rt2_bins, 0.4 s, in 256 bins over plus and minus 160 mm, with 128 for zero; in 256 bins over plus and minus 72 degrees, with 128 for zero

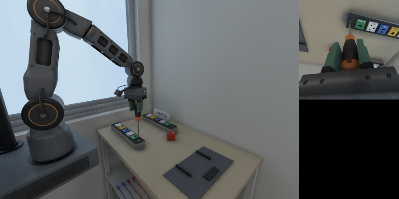R 394 -100 225, -1 0 -100, -24 97 0, 31. Base. Camera -28 -588 438, 70 66 -26, 68 -73 -2

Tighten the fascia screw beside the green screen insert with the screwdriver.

0 130 129 120 128 128 128 255 128 128 128
